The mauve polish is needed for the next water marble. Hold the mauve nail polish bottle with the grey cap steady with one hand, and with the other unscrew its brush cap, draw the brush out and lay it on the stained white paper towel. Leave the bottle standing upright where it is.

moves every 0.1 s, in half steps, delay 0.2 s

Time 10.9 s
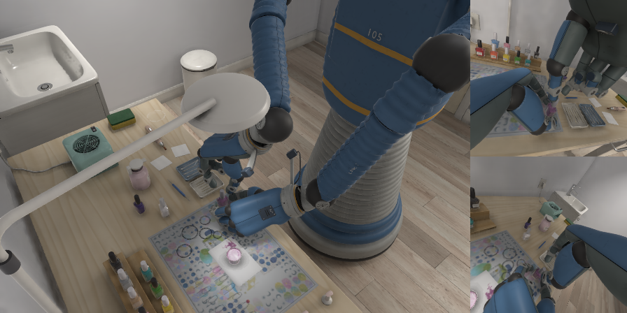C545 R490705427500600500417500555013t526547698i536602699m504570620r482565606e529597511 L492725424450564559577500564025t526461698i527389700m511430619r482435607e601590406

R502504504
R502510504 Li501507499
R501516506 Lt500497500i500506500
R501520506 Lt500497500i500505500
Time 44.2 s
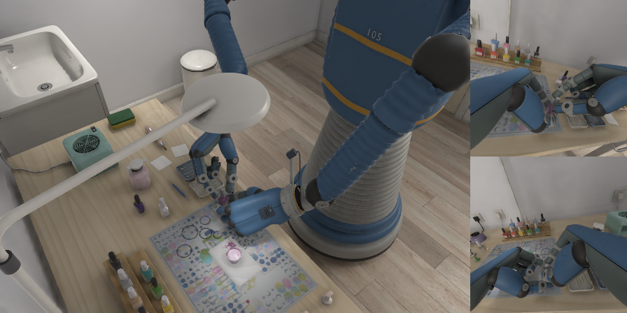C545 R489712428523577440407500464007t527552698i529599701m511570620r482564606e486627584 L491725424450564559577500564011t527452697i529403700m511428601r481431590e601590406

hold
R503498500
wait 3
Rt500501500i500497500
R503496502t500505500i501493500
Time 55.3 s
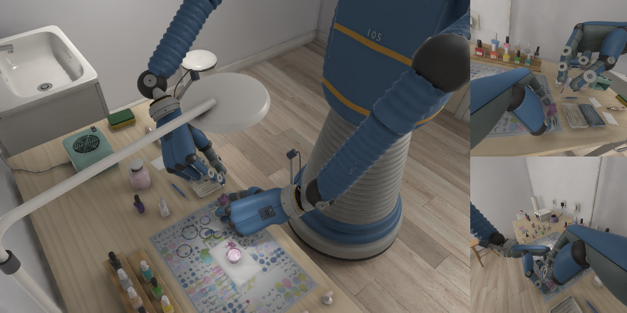C545 R488693426564577493490500400000t527557698i530591700m511572601r482568590e501593540 L491725424450564559577500564026t527462697i528390699m511429607r482433596e601590406

R508468499494490525500 L515478486t499500500m500499507r500502506
R514474491493486532500 L523470479m500500504r500501503
R522484477491484538500 L533462469m500500504
R530492463492484541500 L542458464r500500501
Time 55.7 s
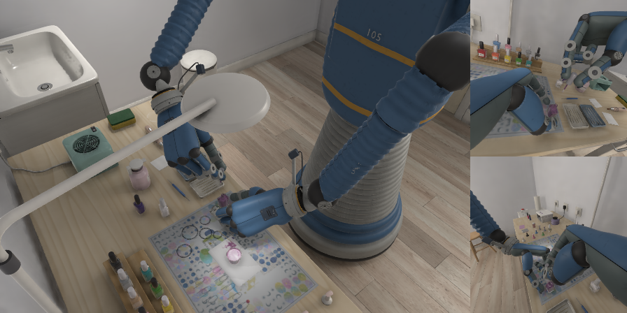C545 R489689426555583494494496400000t527557698i530591700m511572601r482568590e501585541 L493723422450564559577500564026t526462698i528388699m511430617r482436605e602589405

R538502446491484543500 L559460461
R543508435491484543500 L571460461
R546514427489484542500 L590466462
R549518424488484543500e549510437 L602468463e560472462
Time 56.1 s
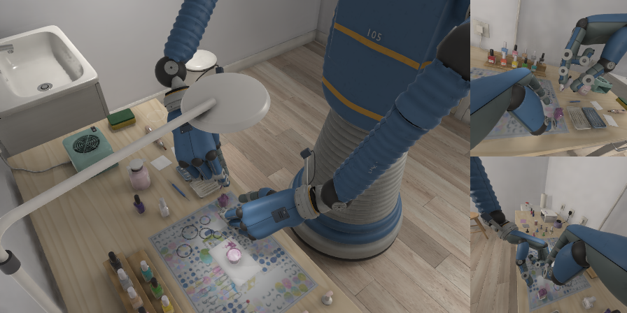C545 R492689418534594494506491401000t527557698i530591700m511572601r482568590e505575539 L501717415450564558576500565026t526462698i528388699m511430619r482436606e608582401

R549520424488484543500 L615472463
R549520424488484543500 L619472464
R547520423488484543500 L622474463
R547522423488484543500 L622474463503502500500
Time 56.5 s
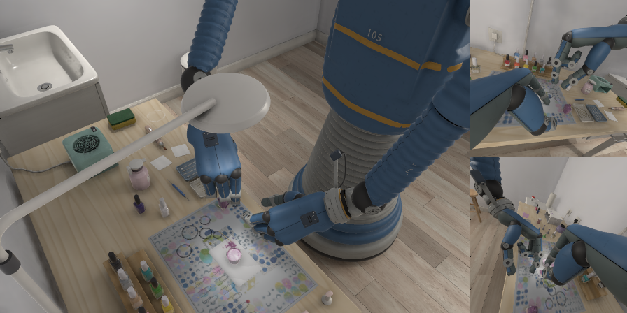C545 R499694405510599490518489402000t527557698i530591700m511572601r482568590e513573530 L518712408449564558576501565026t526462698i528388699m511430619r482436606e619575395

R549524424488484543500 L623474464
R549524424488484543500 L623474464
R547524426488484543500 L623474464
R546526427488484543500 L625474463
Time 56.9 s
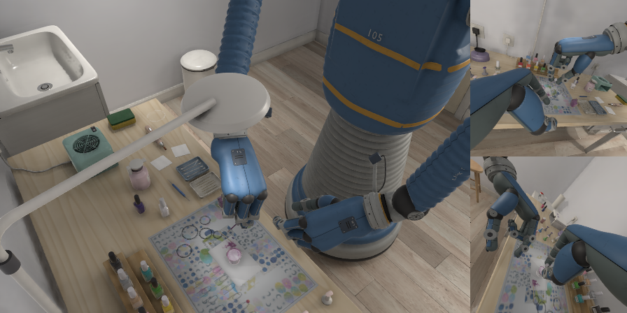C545 R505698391486598485531490405000t527557698i530591700m511572601r482568590e523575520 L540708401449564558575501566026t526462698i528388699m511430619r482436606e634569388

R542534436486484542500 L625476463
R538542449486484542500 L622476463
R528554466487484540500 L612476466
R521562481489486539500 L599478471
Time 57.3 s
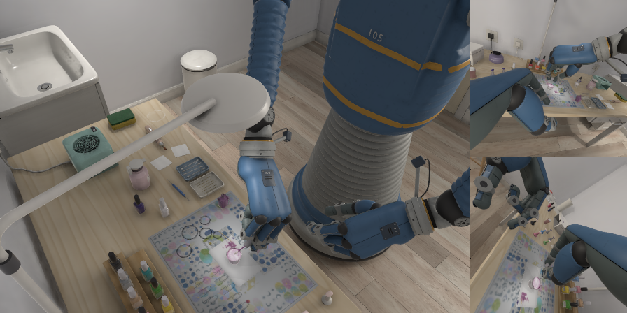C545 R512703377464590477542493409000t527557698i530591700m511572601r482568590e534580510 L561704394449564558575501566026t526462698i528388699m511430619r482436606e650563384

R514566495489488534500 L575482479
R509562502490490527500 L551488488
R505548506494492518500 L526494495
R501534506497494510500
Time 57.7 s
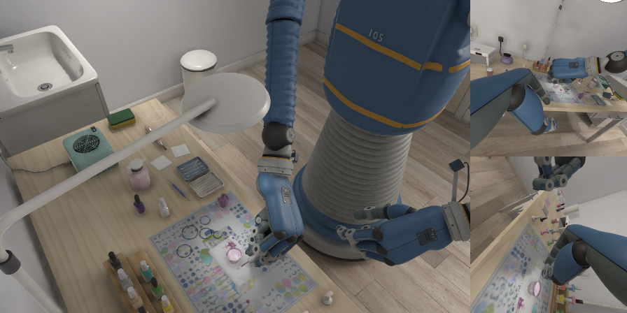C545 R514714373447579468550499413000t527557698i530591700m511572601r482568590e539588506 L577700389449564558576501566026t526462698i528388699m511430619r482436606e662559383

R501526506
R501524506
R501524506
R499520504
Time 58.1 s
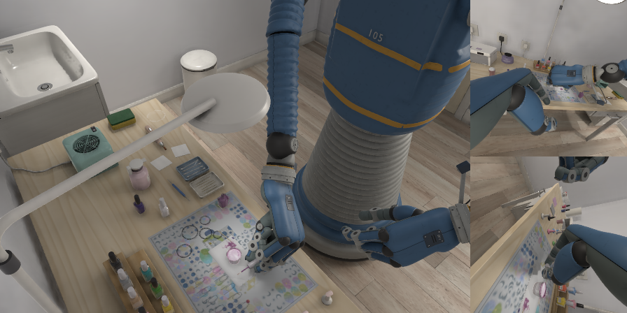C545 R514720373443574465553501415000t527557698i530591700m511572601r482568590e539595505 L580700388450563559576500565026t526462698i528388699m511430619r482436606e663559383

R499514504497500500500
R502510504
R502506504 L500496503
hold
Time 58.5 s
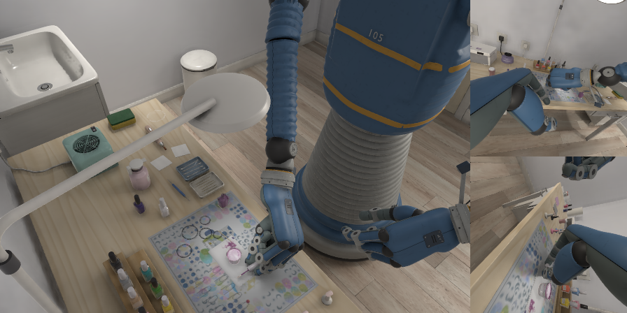C545 R514724373443574465553500415000t527557698i530591700m511572601r482568590e538599505 L580700388450563559576500565026t526462698i528388699m511430619r482436606e663559383

hold
hold
hold
hold
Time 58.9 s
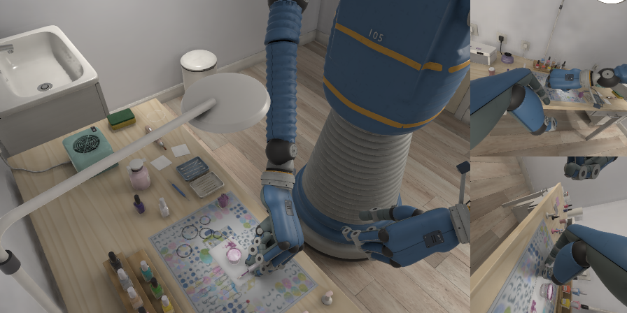C545 R514725373443574464553500415000t527557698i530591700m511572601r482568590e538600506 L580700388450563559576500565026t526462698i528388699m511430619r482436606e663559383

hold
hold
hold
hold
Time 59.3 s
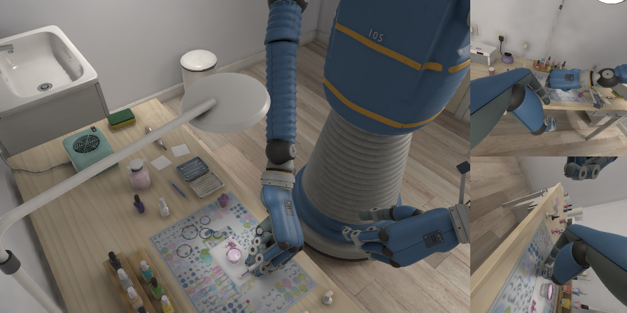C545 R514725373443574464553500415000t527557698i530591700m511572601r482568590e538600506 L580700388450563559576500565026t526462698i528388699m511430619r482436606e663559383

hold
hold
hold
hold
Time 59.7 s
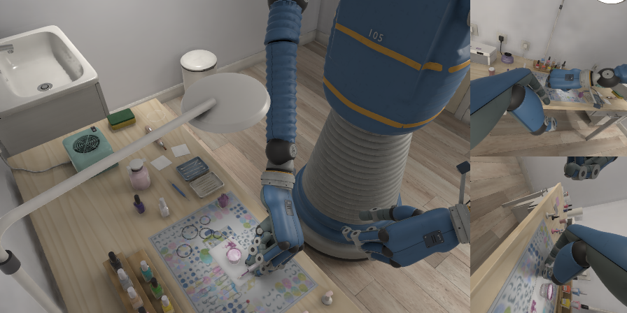C545 R514725373443574464553500415000t527557698i530591700m511572601r482568590e538600506 L580700388450563559576500565026t526462698i528388699m511430619r482436606e663559383

hold
hold
hold
hold
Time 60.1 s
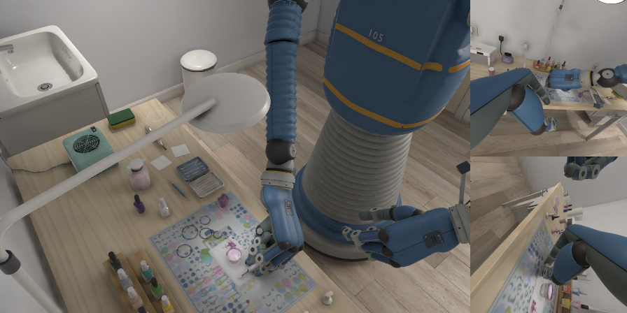C545 R514725373443574464553500415000t527557698i530591700m511572601r482568590e538600506 L580700388450563559576500565026t526462698i528388699m511430619r482436606e663559383

hold
hold
hold
hold
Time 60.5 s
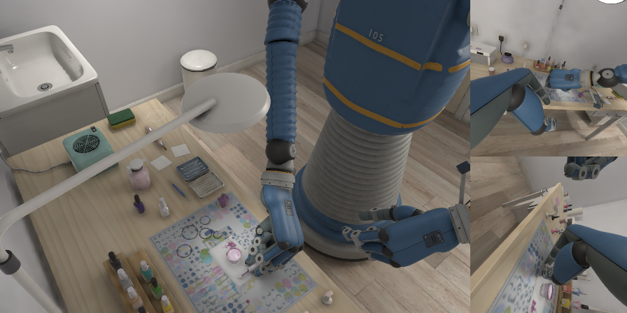C545 R514725373443574464553500415000t527557698i530591700m511572601r482568590e538600506 L580700388450563559576500565026t526462698i528388699m511430619r482436606e663559383

hold
hold
hold
hold
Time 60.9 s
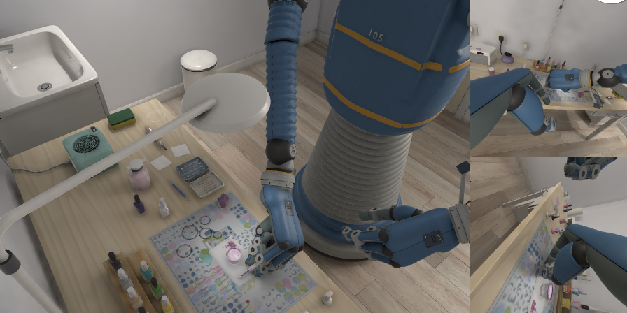C545 R514725373443574464553500415000t527557698i530591700m511572601r482568590e538600506 L580700388450563559576500565026t526462698i528388699m511430619r482436606e663559383

hold
hold
hold
hold
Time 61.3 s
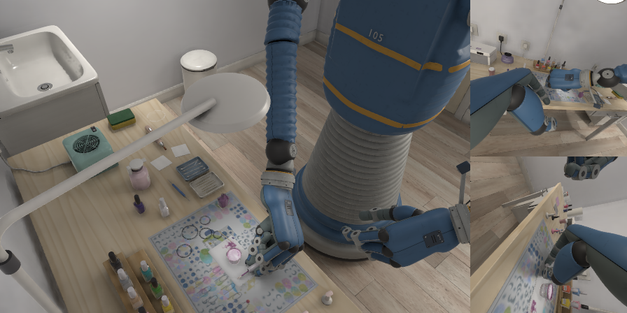C545 R514725373443574464553500415000t527557698i530591700m511572601r482568590e538600506 L580700388450563559576500565026t526462698i528388699m511430619r482436606e663559383

hold
hold
hold
hold
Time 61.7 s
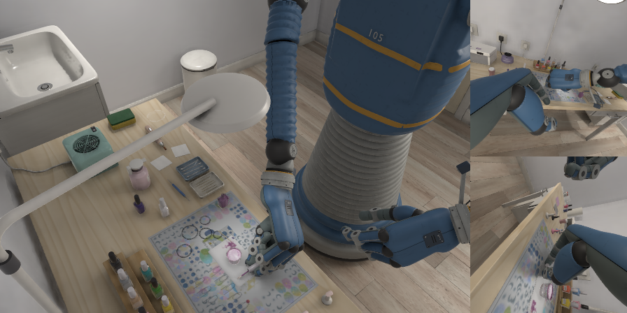C545 R514725373443574464553500415000t527557698i530591700m511572601r482568590e538600506 L580700388450563559576500565026t526462698i528388699m511430619r482436606e663559383

hold
hold
hold
hold
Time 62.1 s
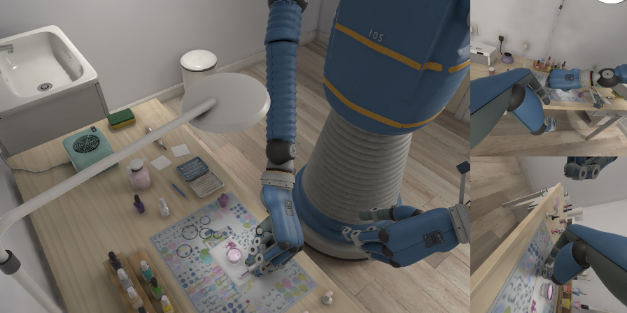C545 R514725373443574464553500415000t527557698i530591700m511572601r482568590e538600506 L580700388450563559576500565026t526462698i528388699m511430619r482436606e663559383

hold
hold
hold
Rt500511497i502488496
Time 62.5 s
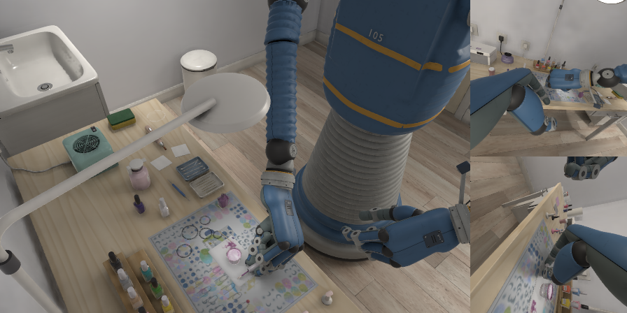C545 R514725373443574464553500415000t527557698i530591700m511572601r482568590e538600506 L580700388450563559576500565026t526462698i528388699m511430619r482436606e663559383

Rt500508497i501491497m500499503r500499502
Rt500501499i500499499m500498510r500498508
Rt500496500i499506500m500500511r500496511
Rt500495501i499508500m500499513r500499509
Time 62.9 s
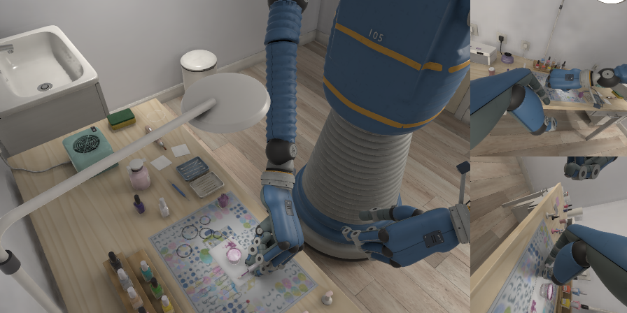C545 R514725373443574464553500415000t527556697i530591700m511572603r482568592e538600506 L580700388450563559576500565026t526462698i528388699m511430619r482436606e663559383

Rt500495501i499507500r500499509
Rt500497500i500503500m500499506
Rt500499500
hold
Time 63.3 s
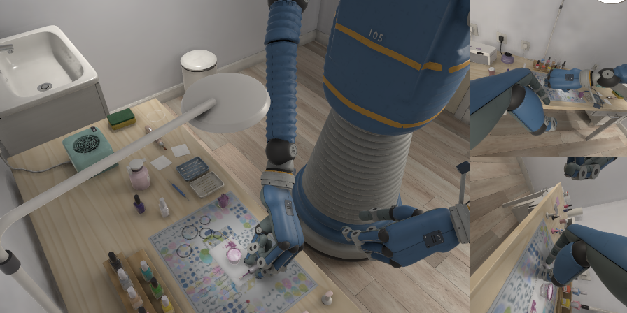C545 R514725373443574464553500415008t526551698i529599700m511570618r482565605e538600506 L580700388450563559576500565026t526462698i528388699m511430619r482436606e663559383

hold
hold
hold
hold
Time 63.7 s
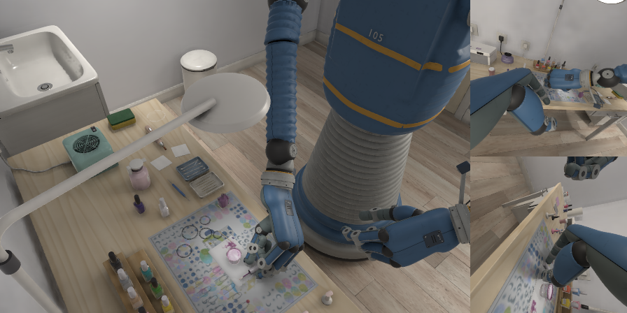C545 R514725373443574464553500415008t526550698i529599700m511570619r482565607e538600506 L580700388450563559576500565026t526462698i528388699m511430619r482436606e663559383

R499490504
R501484506
R502470507
R508458509
